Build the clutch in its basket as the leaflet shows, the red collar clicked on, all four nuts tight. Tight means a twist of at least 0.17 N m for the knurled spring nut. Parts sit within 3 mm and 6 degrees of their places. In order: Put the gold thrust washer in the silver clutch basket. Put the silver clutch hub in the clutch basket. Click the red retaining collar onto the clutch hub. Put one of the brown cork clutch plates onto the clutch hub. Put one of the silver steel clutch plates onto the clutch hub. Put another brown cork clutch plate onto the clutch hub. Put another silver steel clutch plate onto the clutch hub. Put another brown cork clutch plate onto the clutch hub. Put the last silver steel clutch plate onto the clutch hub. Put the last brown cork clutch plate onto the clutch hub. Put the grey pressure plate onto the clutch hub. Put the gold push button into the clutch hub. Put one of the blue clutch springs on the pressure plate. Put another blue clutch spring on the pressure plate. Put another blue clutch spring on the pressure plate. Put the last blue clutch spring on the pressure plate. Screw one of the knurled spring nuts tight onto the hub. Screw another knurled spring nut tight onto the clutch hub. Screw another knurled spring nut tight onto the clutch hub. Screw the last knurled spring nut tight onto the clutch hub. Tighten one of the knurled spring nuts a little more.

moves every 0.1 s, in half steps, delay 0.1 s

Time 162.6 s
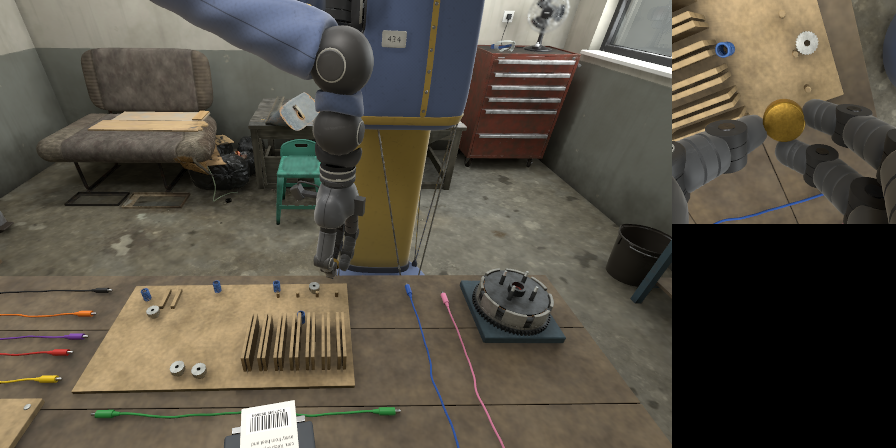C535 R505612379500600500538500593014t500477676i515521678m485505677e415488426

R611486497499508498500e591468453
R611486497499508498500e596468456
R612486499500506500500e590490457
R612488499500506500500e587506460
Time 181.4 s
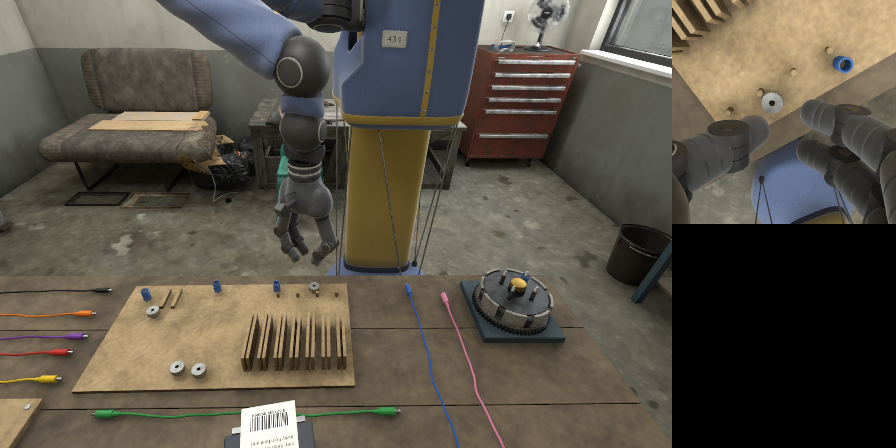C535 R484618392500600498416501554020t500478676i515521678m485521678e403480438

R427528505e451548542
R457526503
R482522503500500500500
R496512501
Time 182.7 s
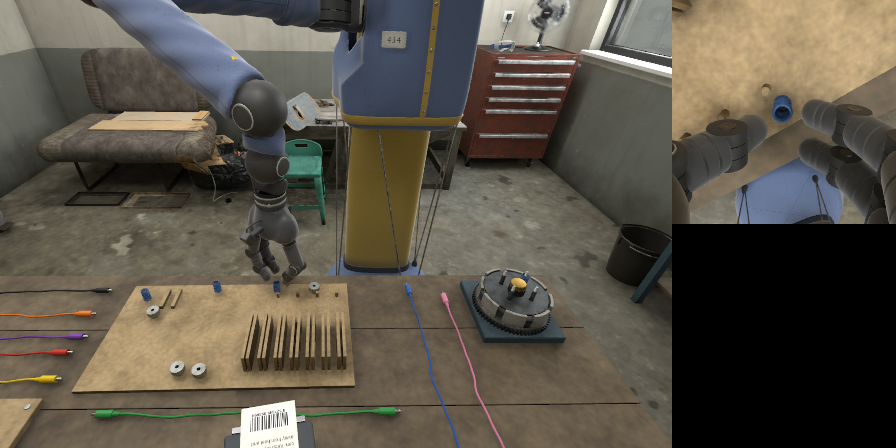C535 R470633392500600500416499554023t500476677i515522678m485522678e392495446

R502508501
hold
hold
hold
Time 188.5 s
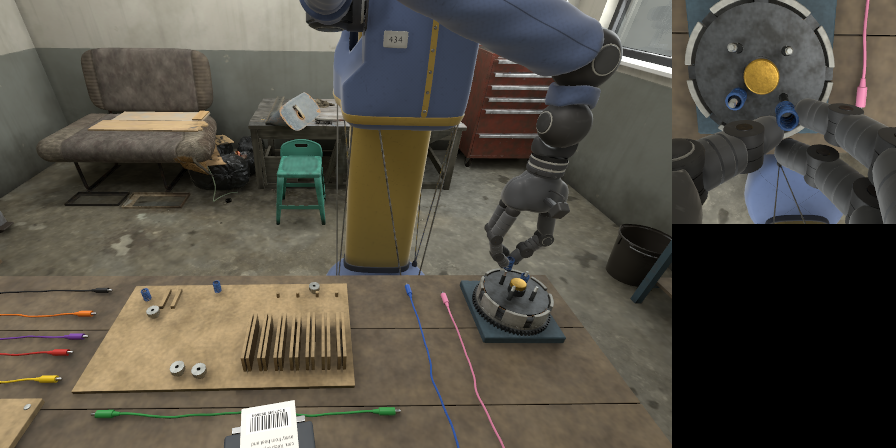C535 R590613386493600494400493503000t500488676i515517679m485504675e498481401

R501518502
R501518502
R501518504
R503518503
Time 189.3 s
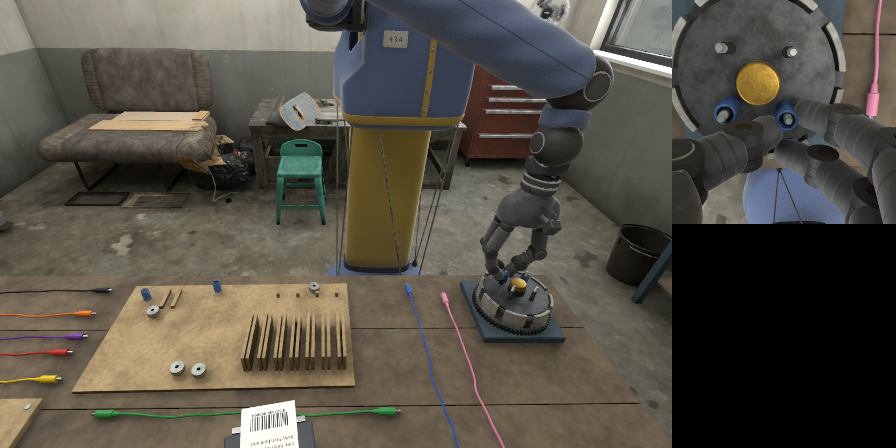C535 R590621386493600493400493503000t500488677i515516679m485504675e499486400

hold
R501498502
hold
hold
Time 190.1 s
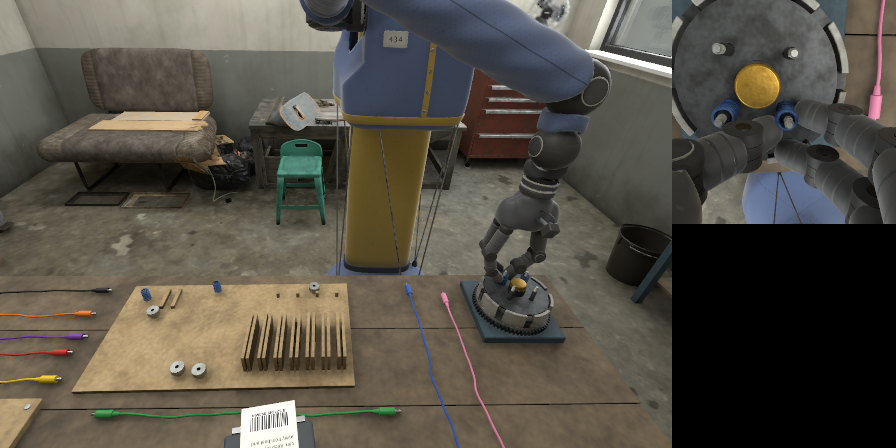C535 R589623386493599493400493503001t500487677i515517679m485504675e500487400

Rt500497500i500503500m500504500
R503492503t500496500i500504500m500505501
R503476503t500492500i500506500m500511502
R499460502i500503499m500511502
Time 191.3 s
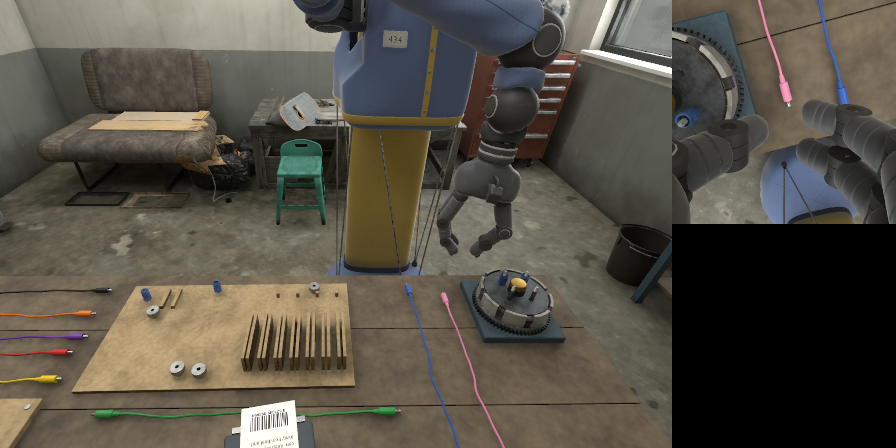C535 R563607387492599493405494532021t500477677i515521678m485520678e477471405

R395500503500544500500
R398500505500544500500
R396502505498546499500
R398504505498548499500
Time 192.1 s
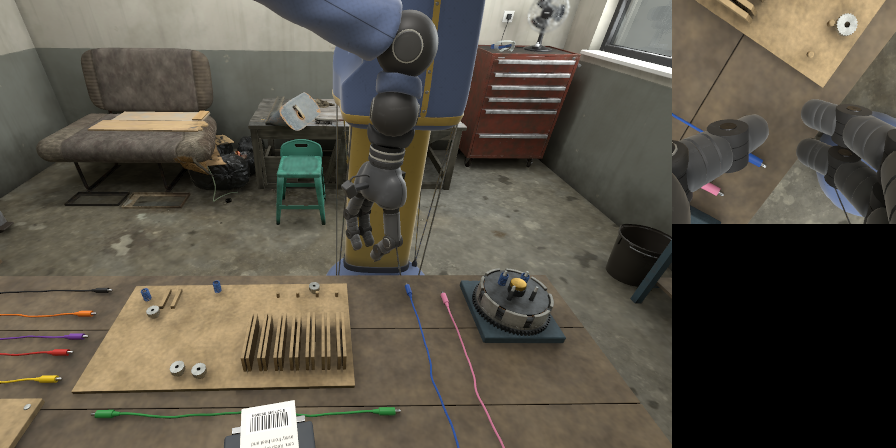C535 R516609387492600498451498587021t500477677i515521678m485520678e433475418

R396510505499550498500e409524553
R396510505499548498500e410524557
R397512503499548498500e416526558
R397512503498548499500e416526564
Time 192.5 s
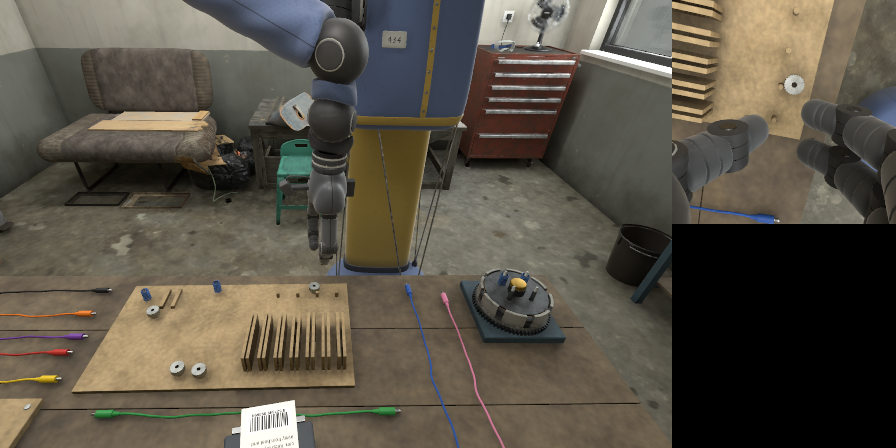C535 R492611388494600500487499599021t500477677i515521678m485520678e412480430

R398514505497544497500e422530566
R398516507499544496500e424528570
R398516507499542496500e433528568
R398518505498540499500e436530569
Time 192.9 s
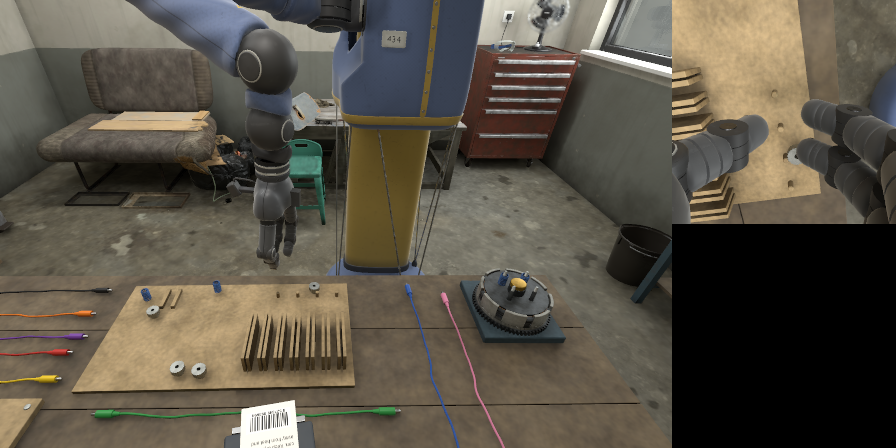C535 R469615388497600501522500598021t500477677i515521678m485520678e394485445

R400520504498536499500e439540568
R404522505499532498500e447542564
R414522502499528498500
R433522504498520499500
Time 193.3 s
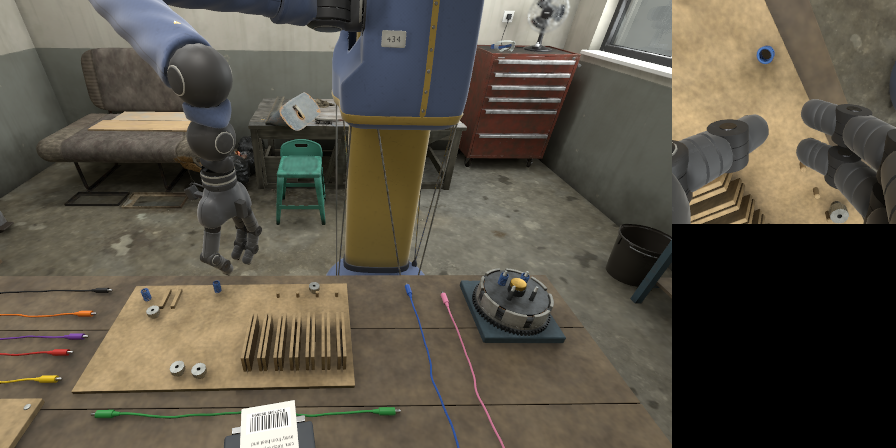C535 R447621389499600501547500588021t500477677i515521678m485520678e381493460

R459522503498512501500
R482522503
R494514502
hold
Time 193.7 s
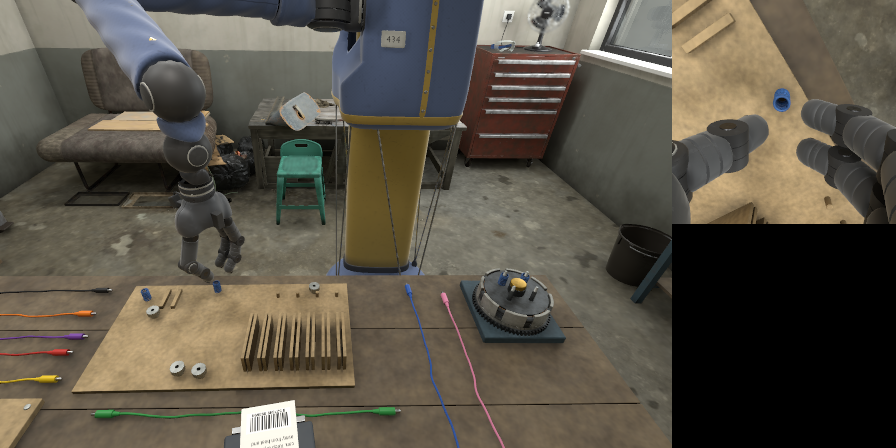C535 R438626389500600500554500584021t500477677i515521678m485520678e376497466

hold
hold
R502496501
hold
R504496501
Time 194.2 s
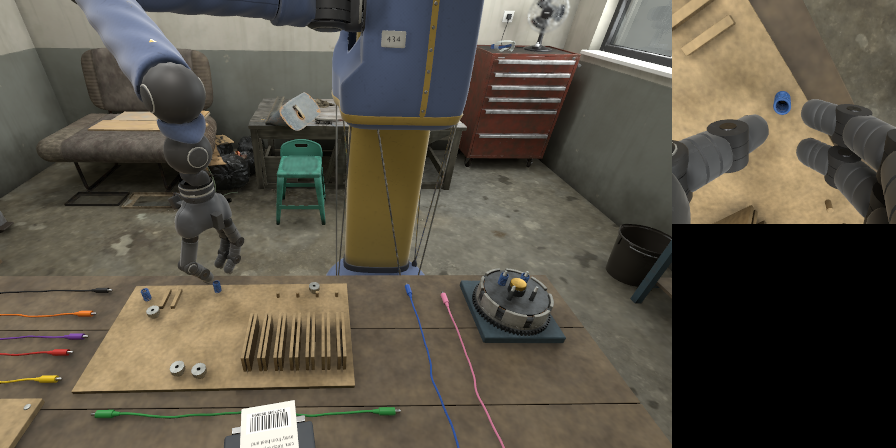C535 R438626389500600500554500584021t500477677i515521678m485520678e376497466

hold
R502496501
hold
hold
R502512501
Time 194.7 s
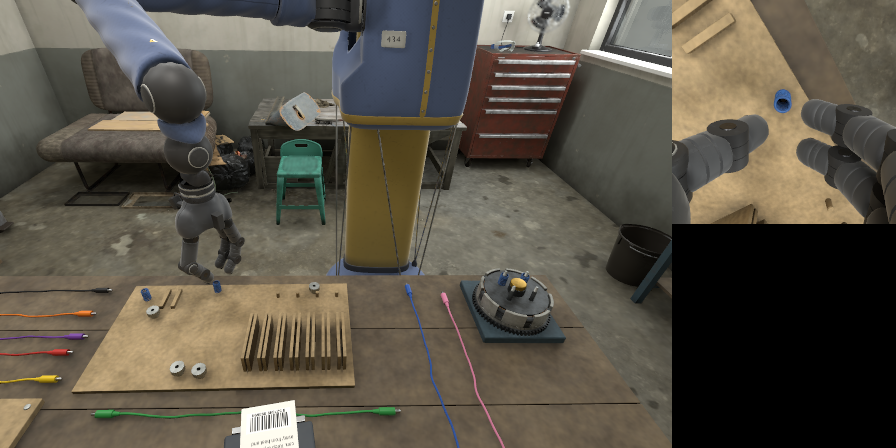C535 R439626388500600500554500584021t500477677i515521678m485520678e376497466

R501526502500502500500
R501530502
R502526501e501510496
R502520501e504506493
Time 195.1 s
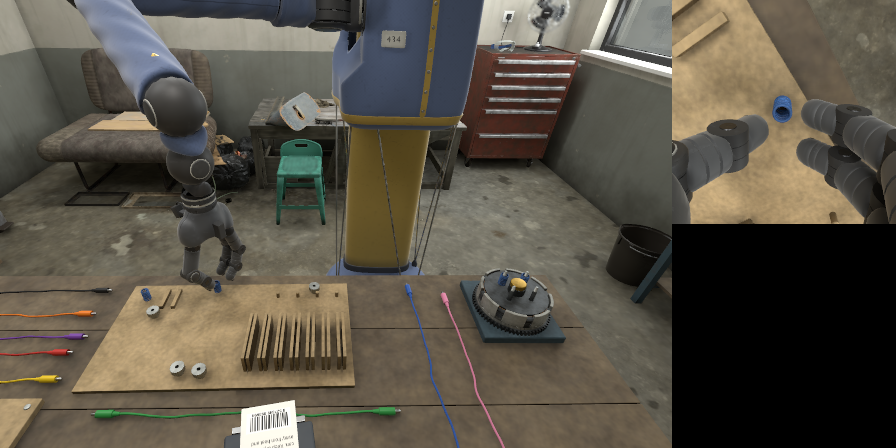C535 R439632388500600500554500584021t500477677i515521678m485520678e377500465

R502516501
R502510501
hold
hold
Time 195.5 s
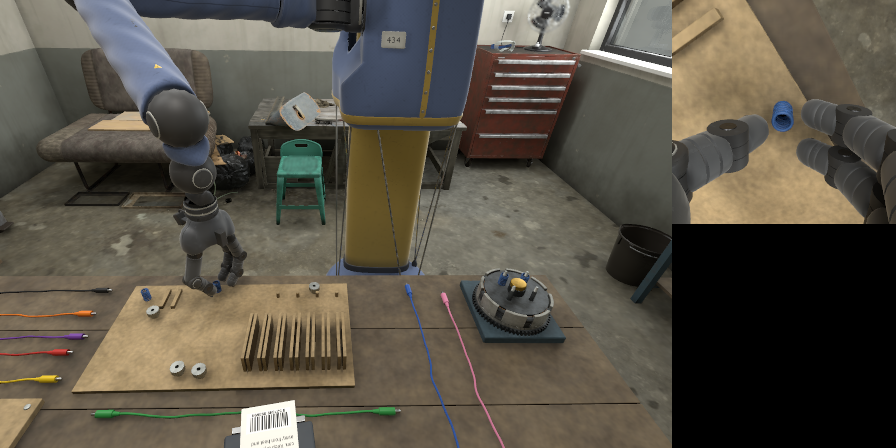C535 R439636388500600500554500584021t500477677i515521678m485520678e378501464

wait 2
Rt500505500i500496500m500497500
R501498502i500495500m500496500
R501500502t500506500m500496500
Rt500506500i500495500m500496500
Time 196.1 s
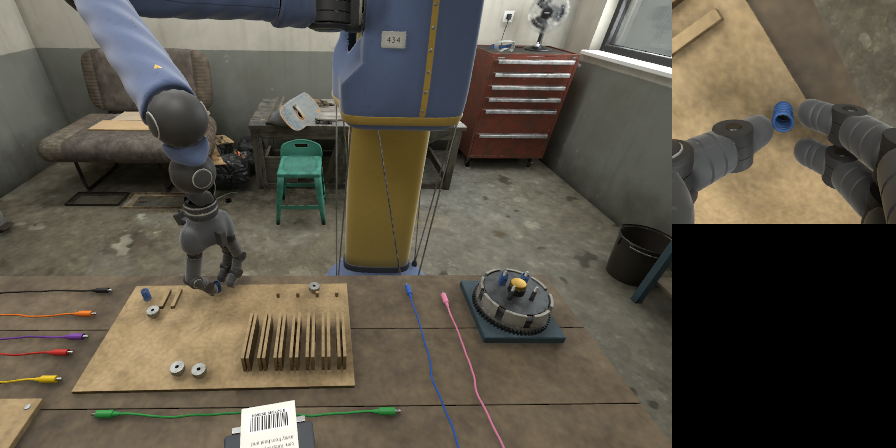C535 R438636388500600500554500584014t500481677i515518678m485518678e377501464

Rt500505500i500495500m500496500
Rt500500499i500500499m500496500
Rt500499499i500500499m500496500
Rm500496500
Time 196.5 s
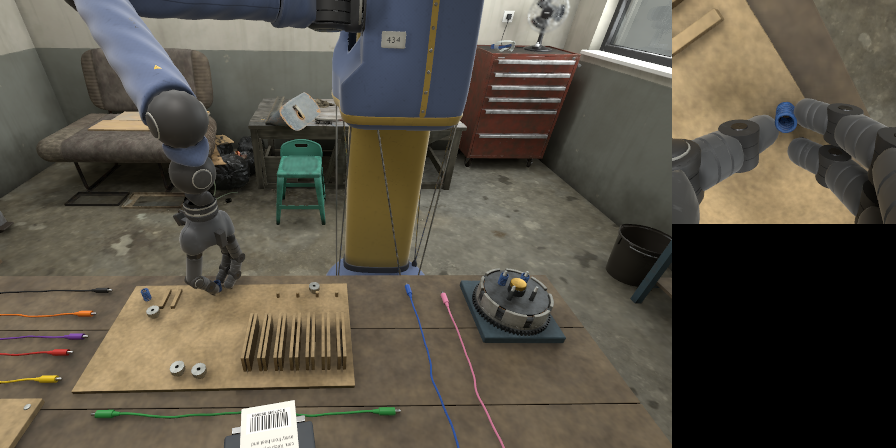C535 R438636388500600500554500584009t500484677i515517678m485513678e377501464

R502496501m500496500
Ri500501500m500496500
Rt500501500i500499500m500499500
Rt500505498i500496499m500498499
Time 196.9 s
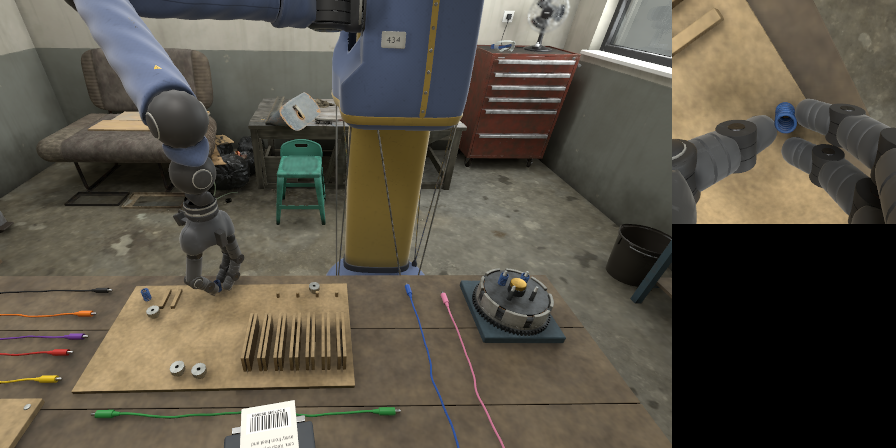C535 R438636388500600500554500584008t500483676i515517678m485509678e378501464

Rt500509497i500493498m500496498
Rt500509496i500492497m500495497
Rt500507497
R502494501t500506498i500491497m500497499
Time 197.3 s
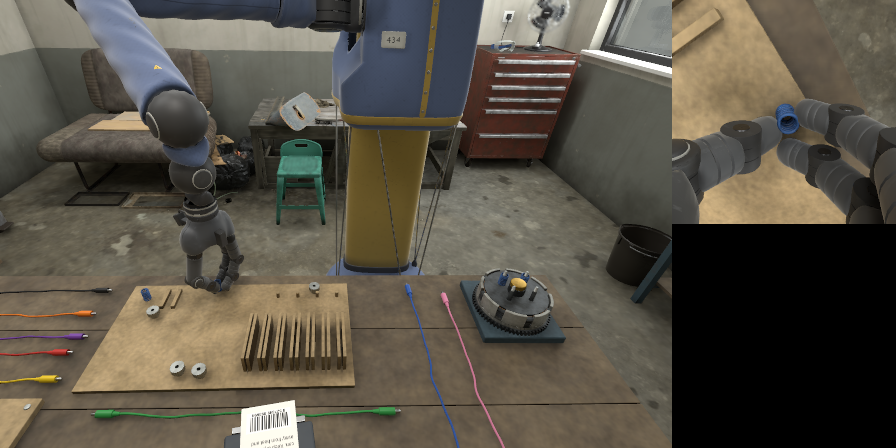C535 R438636388500600500554500584001t500487675i515516678m485505676e378501464

R502484501
R503472503
R511466501
R522462498
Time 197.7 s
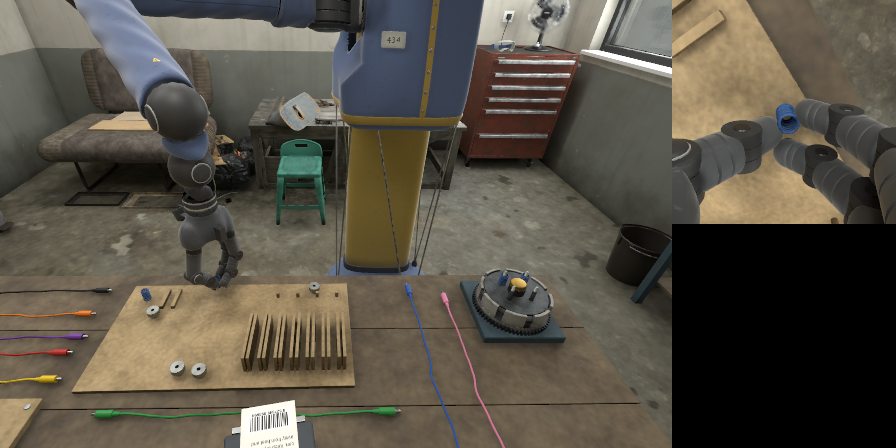C535 R439632388500600500554500584000t500487675i515516678m485503675e377500464

R548464495
R575466492500502500500e528484459
R592466490e536482449
R603468489500502500500e544486441
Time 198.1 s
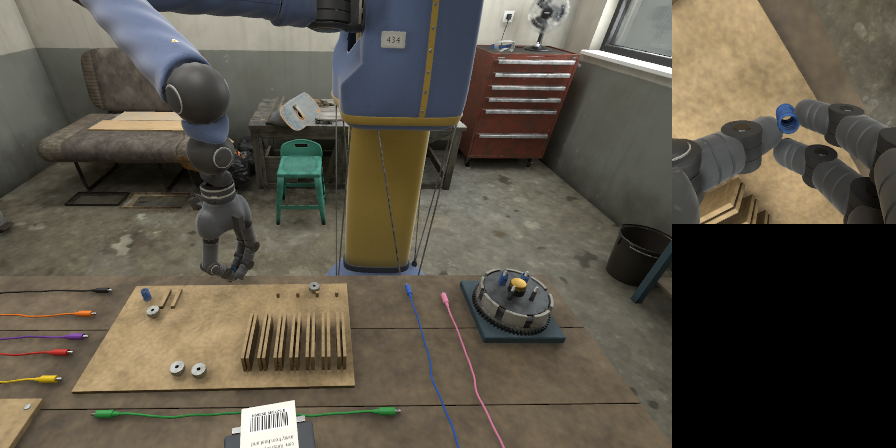C535 R451625387500600500555500583000t500487675i515516678m485503675e381496460

R607472490e549490437
R607474490502504499500e555488436
R608476492e558488437
R607476490499502498500e562494438
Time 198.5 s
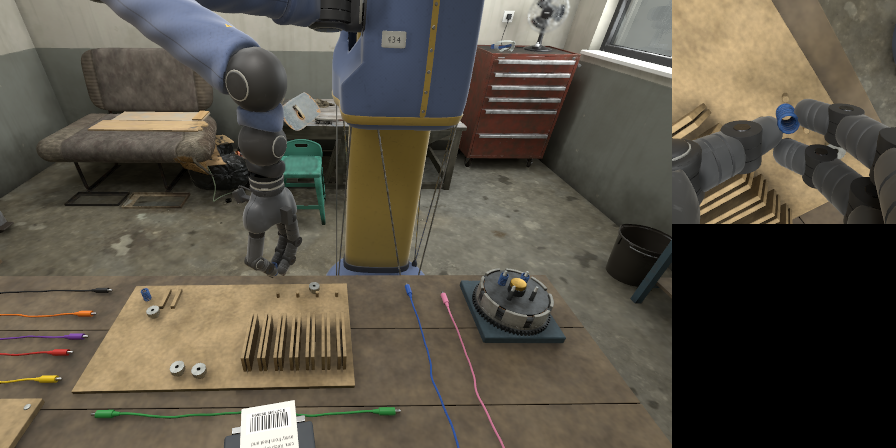C535 R474620385500600500557500582000t500487675i515516678m485503675e392493446

R607478488499504498500e565494439
R607480490e569492440
R609480489500502500500
R609480489500504500500
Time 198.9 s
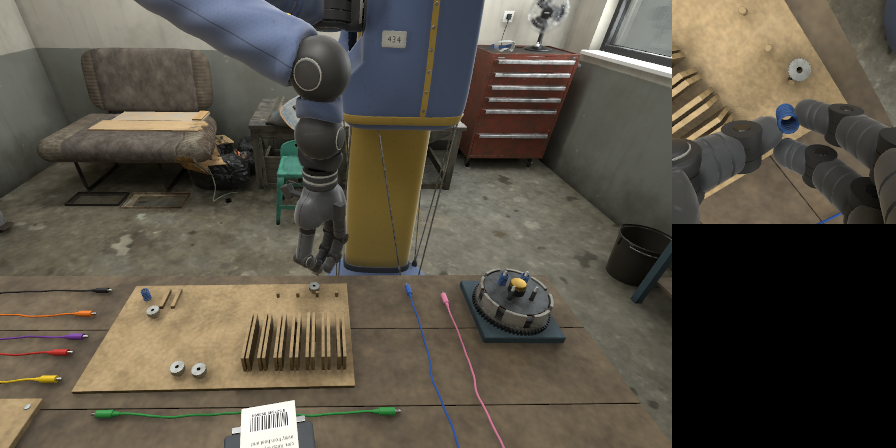C535 R498615382500600500559500581000t500487675i515516678m485503675e407490432

R607482490499504498500
R607482490499504498500e580498450
R609482489e592474450
R609482489499502498500e598456457
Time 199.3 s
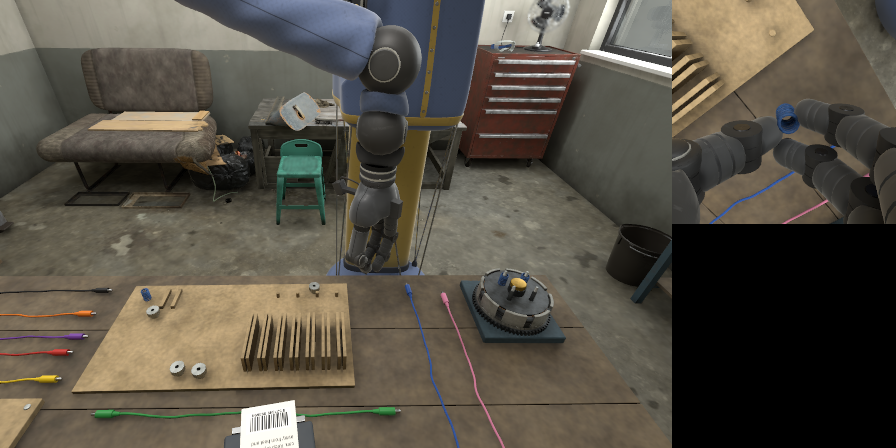C535 R521612379500600501561500579000t500487675i515516678m485503675e425489419

R609482489498504499500
R607484490498504501500
R607486490500504500500
R607486490e591500469
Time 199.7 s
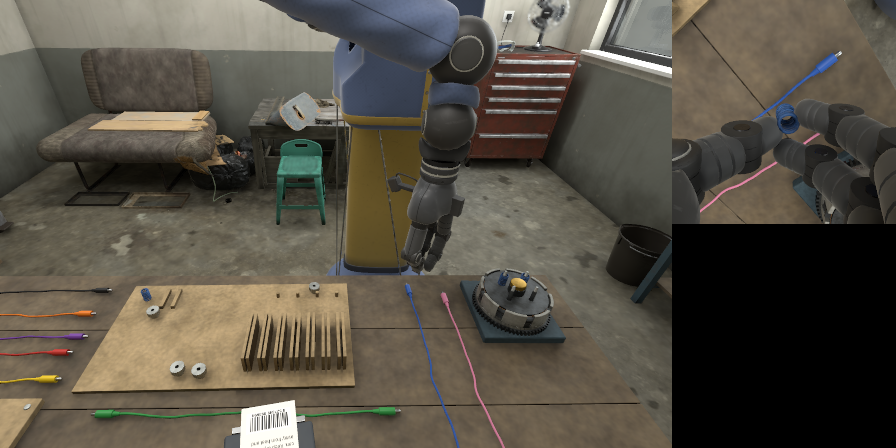C535 R545609377499600500563500578000t500487675i515516678m485503675e448483410

R607486490499502498500i500490496e592500473
R609488489499504498500e593506475
R607490490e594508479
R607490490498502501500
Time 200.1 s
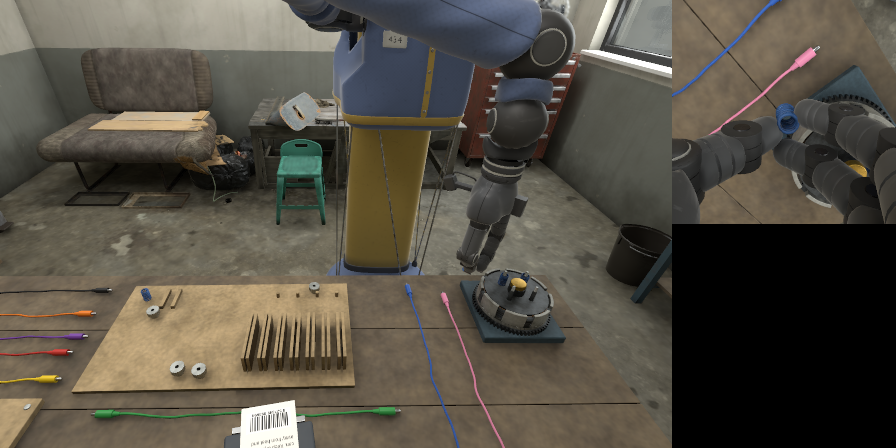C535 R569607374500600501565499576000t500487675i515516678m485503675e469482404

R607492490498502501500
R605496491499502498500
R595502491499502498500
R579506493e576514496
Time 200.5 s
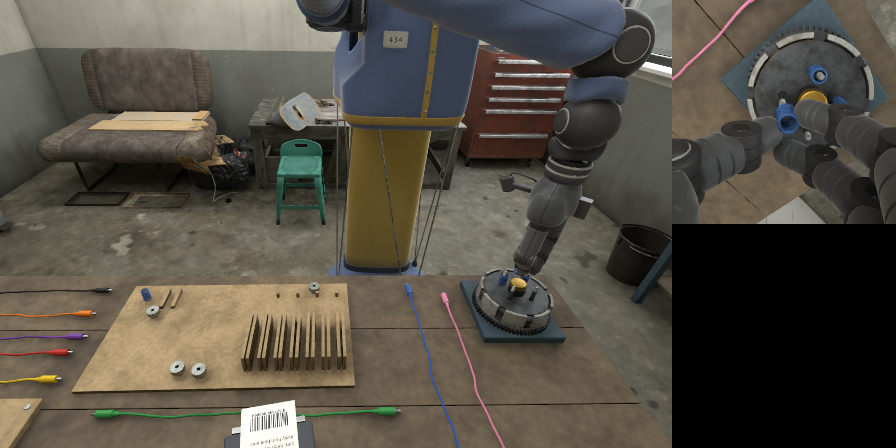C535 R592606372500600501566499575000t500487675i515516678m485503675e491484401

R549512497e551510499
R523518500
R507514502
hold
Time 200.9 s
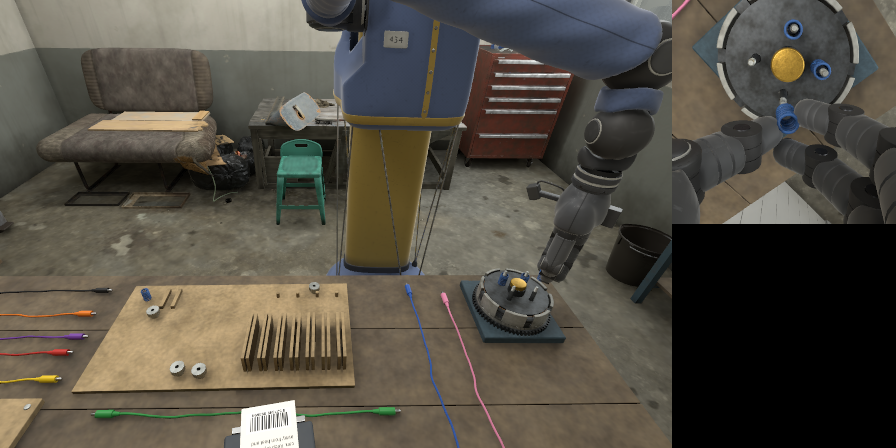C535 R602610371500600501566500575000t500487675i515516678m485503675e503487400

hold
hold
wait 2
R501498502
R501500502
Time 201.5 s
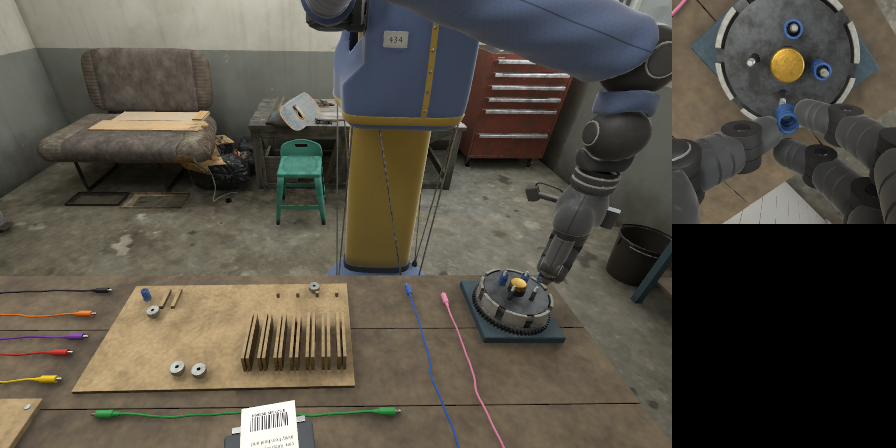C535 R601610371500600500566500575000t500487675i515516678m485503675e503487400

hold
R501498504
hold
hold
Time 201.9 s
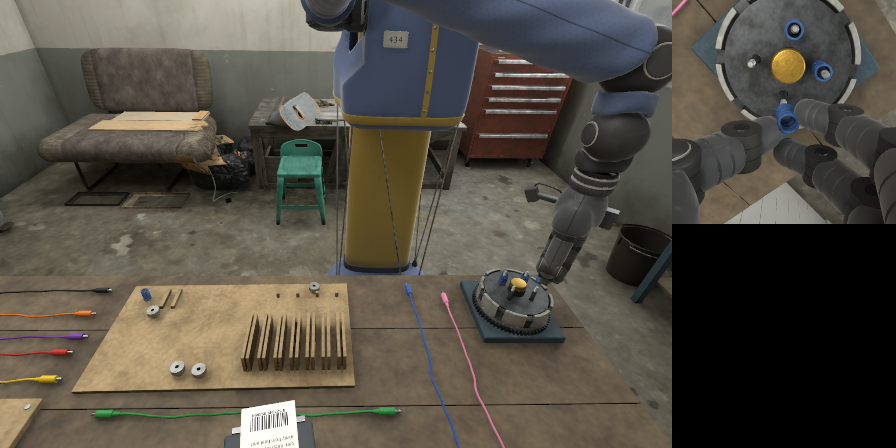C535 R601610371500600500566500575000t500487675i515516678m485503675e502487400

R502502499504502501500
R501506498508502500500
R499512496510500497500
R499514496508500498500
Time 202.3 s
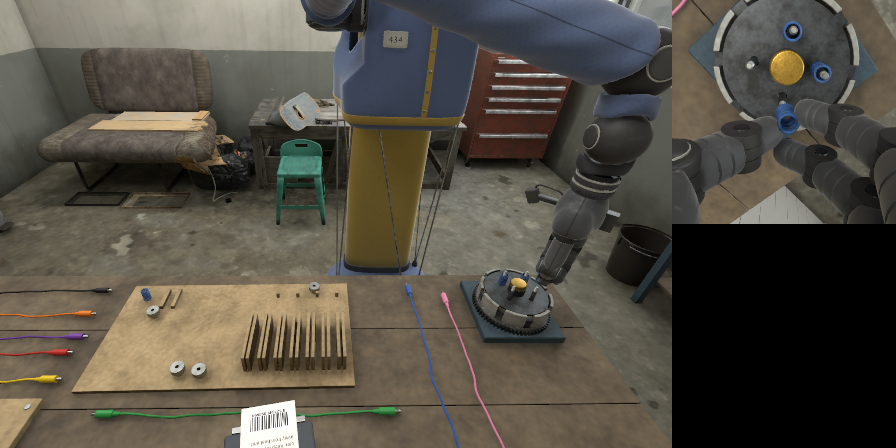C535 R601611371500600504567497574000t500487675i515516678m485503675e503489400

R500516500506500500500
R501518502
R501520504
R501520502
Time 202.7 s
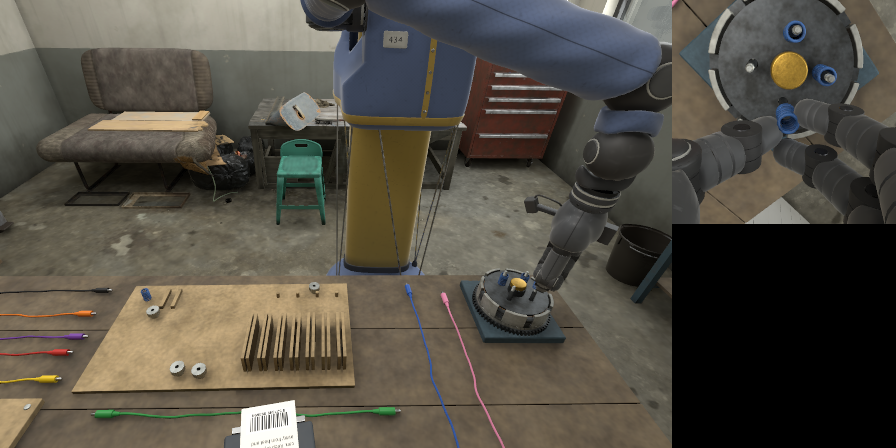C535 R601615370501600508567493574000t500487675i515516678m485503675e503492399

R502520501
R502518501
R502518501
R502516501
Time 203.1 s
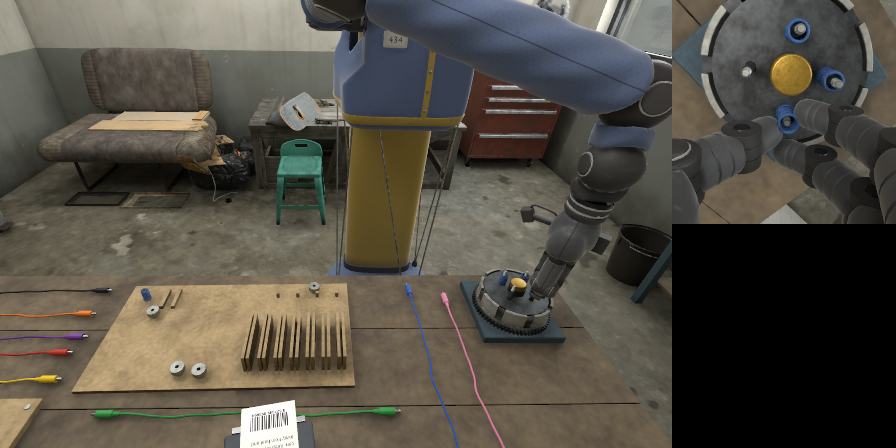C535 R601620370501600508567493574000t500487675i515516678m485503675e504496399

hold
hold
hold
R501498502
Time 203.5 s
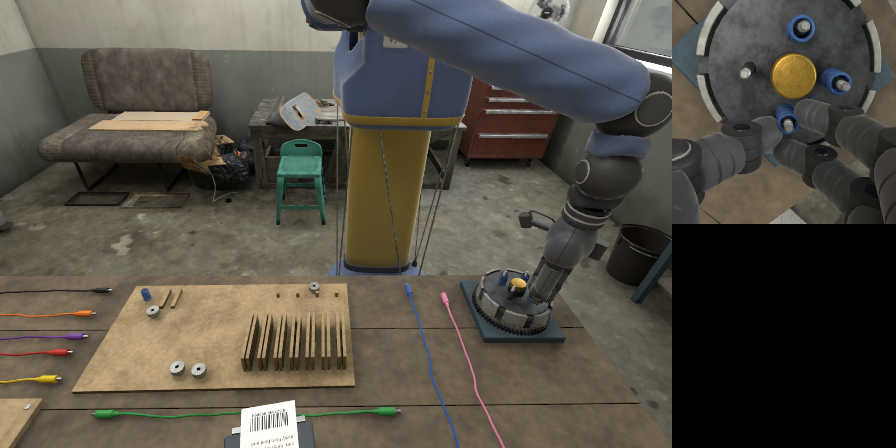C535 R601622370501600508567493574000t500487675i515516678m485503675e504497399

Rt500504499i500492497
Rt500501500i500497499
R502500501t500499500i500501500m500501500
Rt500498499i500502500m500503500
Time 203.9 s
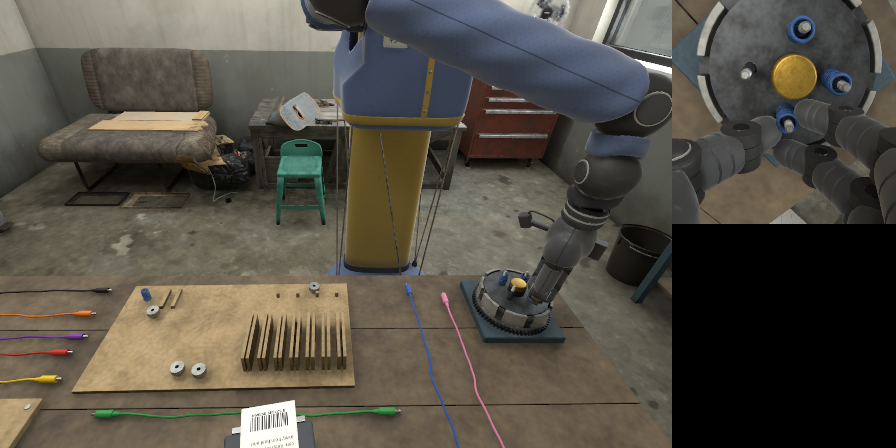C535 R601622370501600508567493574001t500486676i515516678m485503675e504497399

Rt500497499i500503500m500504500
R501496504t500496500i500504500m500505501
R501492504t500494501i500506500m500512502
R502476501i500503500m500513502
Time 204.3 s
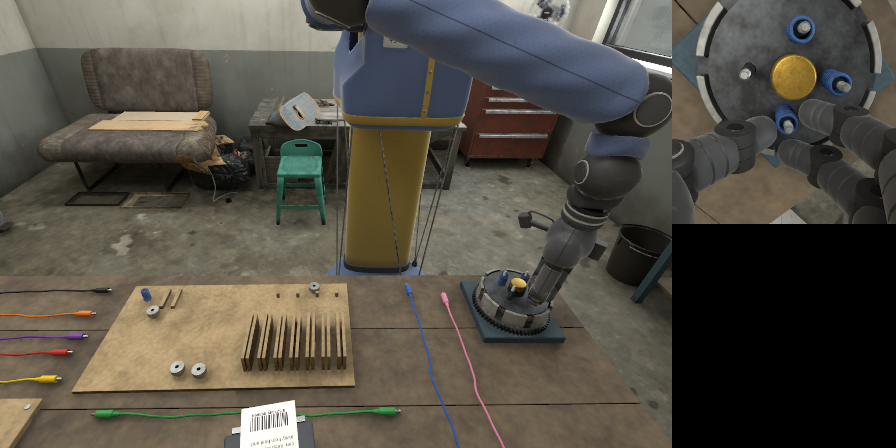C535 R601622370501600508567493574009t500483675i515520678m485508676e504497399

R501460502t500496501i500499500
R488450503i500498500m500506501
R468448504500504500500e466468503
R439454506500510500500e444450507
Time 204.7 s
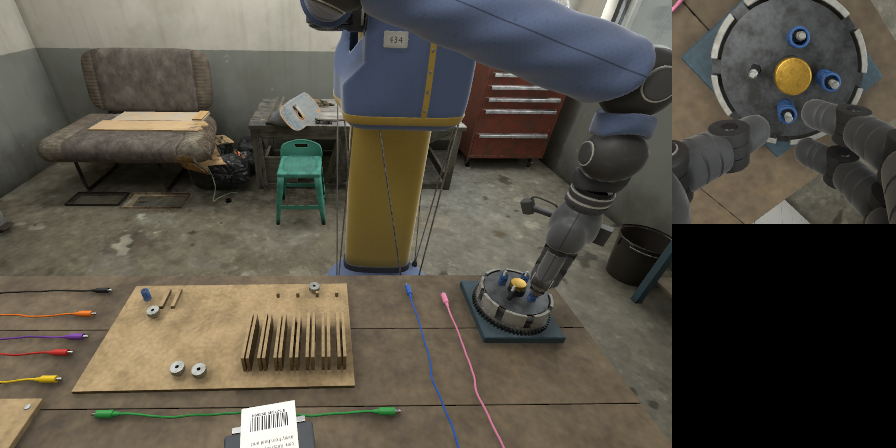C535 R599614370501600508567493574020t500478677i515521678m485519677e502493399

R413466507500514500500e426444511
R399474508501516502500e410464512
R395482509501518502500e402488512
R394490508501520502500e400496514
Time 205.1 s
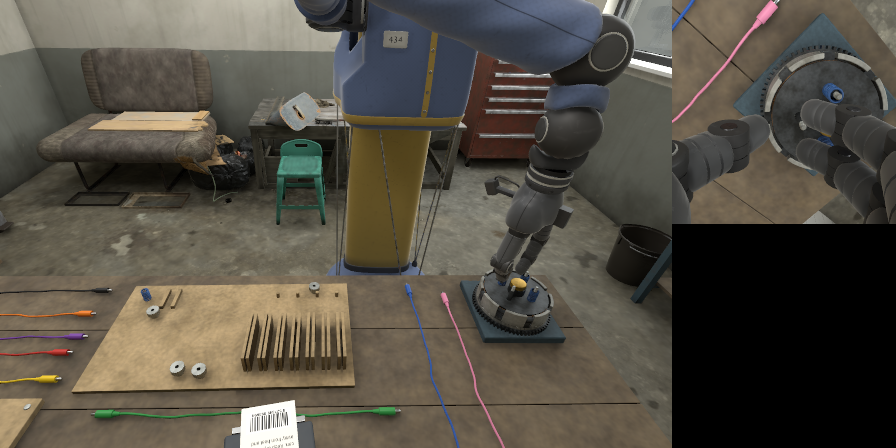C535 R579607371502600507575494566020t500478677i515521678m485520678e485482401

R394494508501522502500e403500518
R396494507501522502500e406500521
R396496507502522501500e405506523
R397498509501524502500e406508527
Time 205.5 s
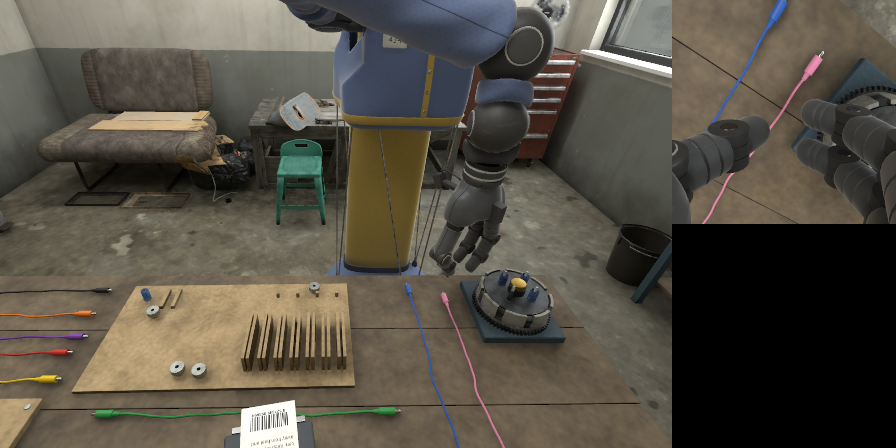C535 R555606372502600507585495553020t500478677i515521678m485520678e462481406

R395500509501524502500e409504533
R395500509501524502500
R397502509501526502500
R394504508501526504500
